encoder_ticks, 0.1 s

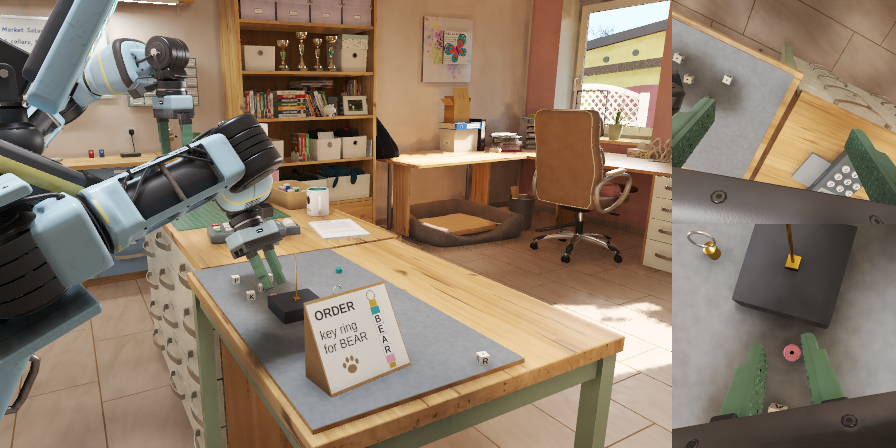R joints 139 -1 -119 81 99 -92 -32, 537 -61 50, 13 -49 -86, -96 -27 0, 30. L joints 161 38 -98 95 -56 104 -121, 458 196 307, 0 0 -100, 0 100 0, 110. Torso joints 371. Base. Camera -3 -913 425, 62 74 -25, 77 -64 -1
3633,2040,697,2965,3180,997,1685,30,3878,2482,930,3128,1410,3236,668,110,371,0,0,2048

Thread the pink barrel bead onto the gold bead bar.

3628,2040,696,2967,3179,999,1686,30,3877,2482,930,3127,1410,3236,668,110,371,0,0,2048
